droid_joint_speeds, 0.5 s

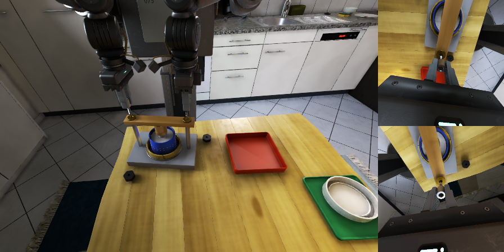R joints 113 18 -109 125 -68 11 110, 403 -126 1014, 1 0 -100, 100 -8 1, 18. L joints 110 11 -106 117 -70 13 101, 416 74 1012, 0 0 -100, -100 7 0, 18. Torso joints 752. Base. Camera 871 103 1324, -75 -4 -66, -3 100 -3

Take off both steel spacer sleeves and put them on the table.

[-0.01, -0.14, -0.08, -0.52, 0.00, 0.14, -0.37, 0.89, 0.03, 0.23, -0.07, 0.04, -0.01, 0.01, -0.21, 0.88, -0.004, 0.000, 0.000, 0.000]
